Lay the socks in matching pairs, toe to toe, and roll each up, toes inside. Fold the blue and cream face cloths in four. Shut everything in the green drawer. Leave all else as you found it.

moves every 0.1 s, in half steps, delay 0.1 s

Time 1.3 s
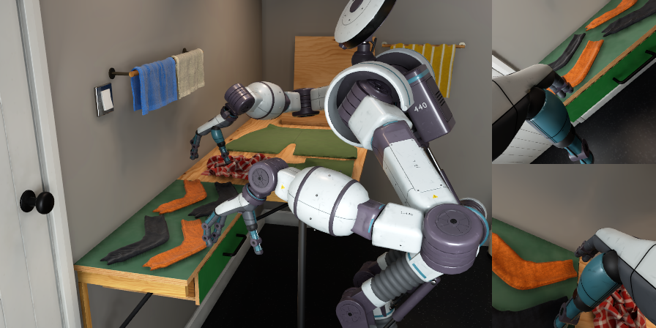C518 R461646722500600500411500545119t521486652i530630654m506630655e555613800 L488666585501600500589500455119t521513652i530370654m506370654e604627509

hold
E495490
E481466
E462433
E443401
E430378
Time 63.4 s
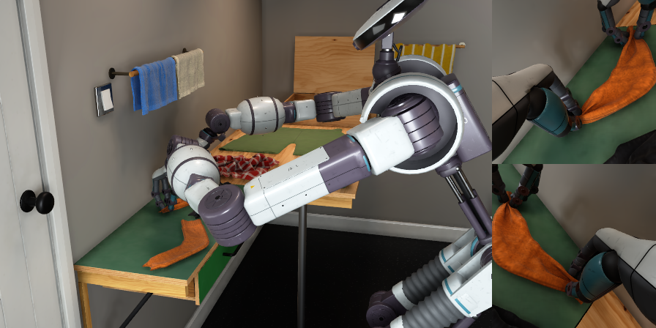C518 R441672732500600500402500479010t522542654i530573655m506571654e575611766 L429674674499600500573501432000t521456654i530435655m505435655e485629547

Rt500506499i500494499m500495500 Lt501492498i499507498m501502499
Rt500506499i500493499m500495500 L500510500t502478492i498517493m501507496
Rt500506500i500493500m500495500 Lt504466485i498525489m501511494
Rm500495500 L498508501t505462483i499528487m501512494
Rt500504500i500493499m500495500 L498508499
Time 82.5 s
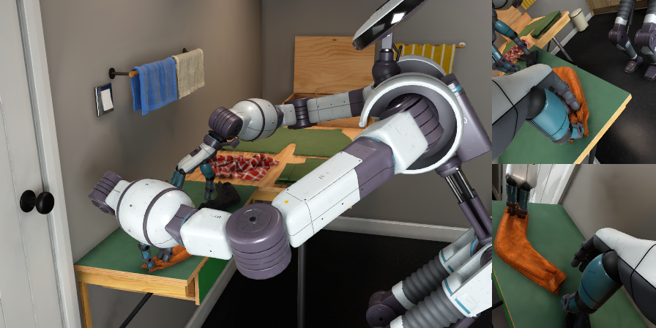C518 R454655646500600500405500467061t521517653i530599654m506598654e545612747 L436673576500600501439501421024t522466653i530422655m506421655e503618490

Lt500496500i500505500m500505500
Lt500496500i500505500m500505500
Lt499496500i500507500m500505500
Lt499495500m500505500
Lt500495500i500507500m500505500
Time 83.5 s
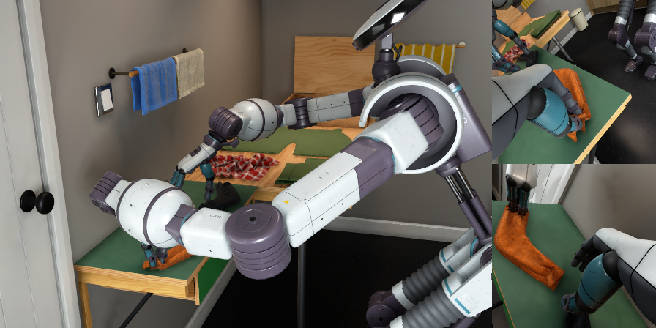C518 R454655646500600500405500467061t521517653i530599654m506598654e545612747 L436673576500600501439501421000t521457654i530436655m506436655e503618490

Lt502484495i499512496m500505498
Lt503471489i499520492m501509495
Lt505461482i498527487m501512493
hold
hold
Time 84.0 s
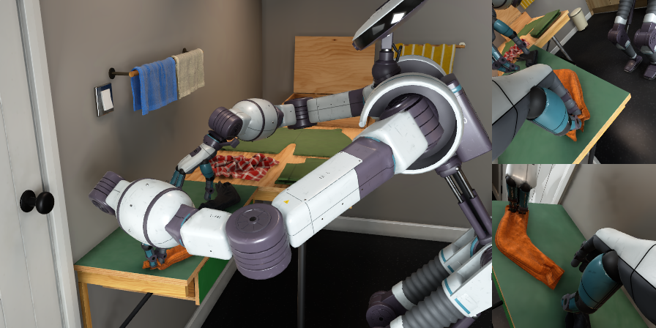C518 R454655646500600500405500467061t521517653i530599654m506598654e545612747 L436673576500600501439500421000t521454654i530436655m505441653e503618490

hold
hold
Lm503508496
L499508498
hold
hold
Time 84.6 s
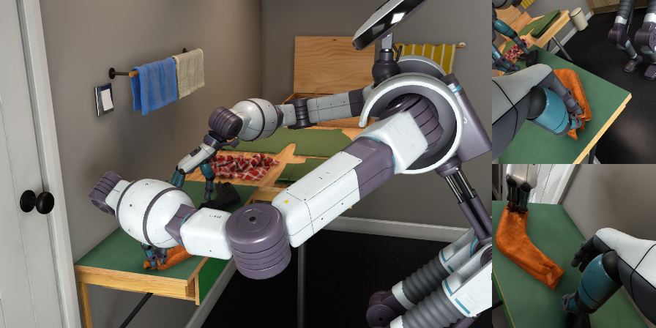C518 R454655646500600500405500467061t521517653i530599654m506598654e546612747 L436673576500600501439500421000t521454654i531436655m507440654e503618490

L501506498
hold
hold
L500508500
hold
L499506498
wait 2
L500500500498500501500
L502496499495500504500
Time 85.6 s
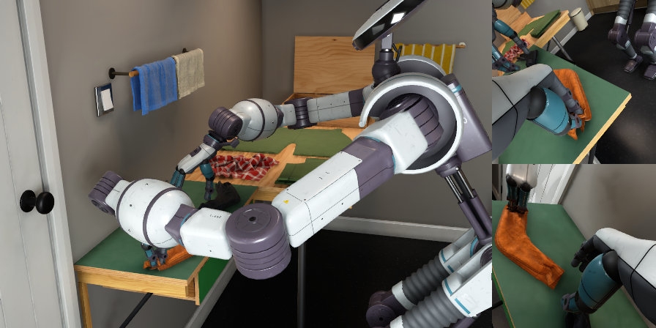C518 R454655646500600500405500467061t521517653i530599654m506598654e545612747 L436673576500600500439500421000t521454654i531436655m507440654e502618490

L502490501493500504500
L502484501491500505500
L505478503490500507500
L506476507488500510500
L506476507488500510500
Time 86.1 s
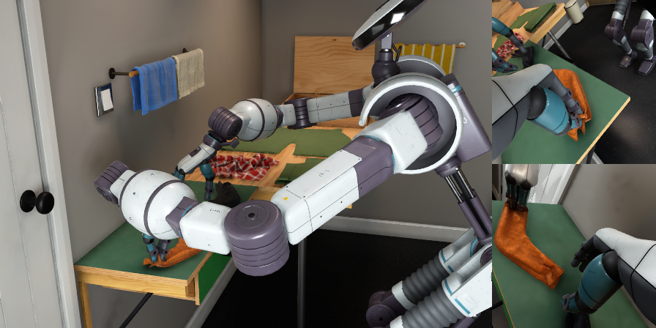C518 R454655646500600500406500467061t521517653i530599654m506598654e545612747 L436668577494599491439489421000t521454654i531436655m507440654e502615489

L507478509486500510500
L507480510486500510500
L510482512487500512500
L510486512486500510500
L510490512488500510500
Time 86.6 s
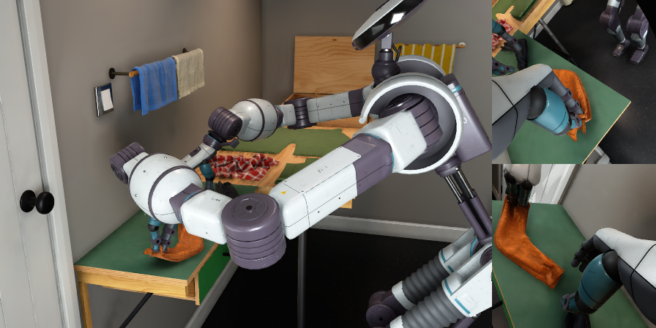C518 R454655646500600500405500467061t521517653i530599654m506598654e545612747 L438664578484597480441474424000t521454654i531436655m507440654e501612489

L504494507493500506500
Lm500510494
hold
hold
hold
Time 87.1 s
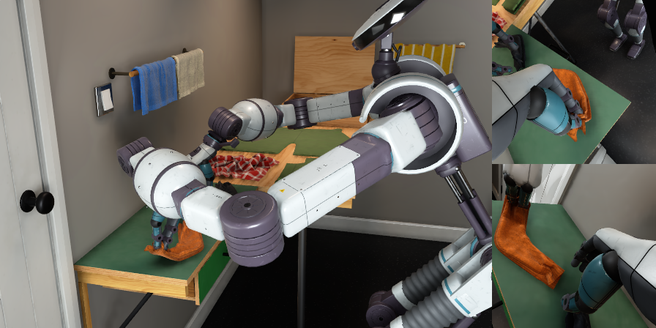C518 R454655646500600500406500467061t521517653i530599654m506598654e545612747 L439662579481595476442469425000t521453654i531436655m507440654e500612490

L506496507491500505500
L512494513484500511500
L514492519481500516500
L514492519478498517500e484486517
L516494519478498517500
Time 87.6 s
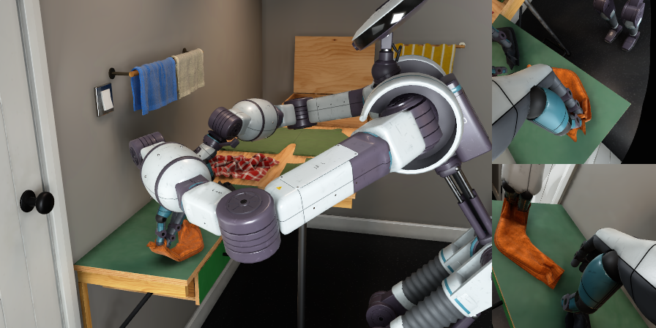C518 R454655646500600500405500467061t521517653i530599654m506598654e545612747 L441661582472588463446453430000t521453653i531436655m507440654e497610493

L516498519478498517500
L516500520478498517500
L516502520479498514500
L516506520479500514500
L517508522478500517500
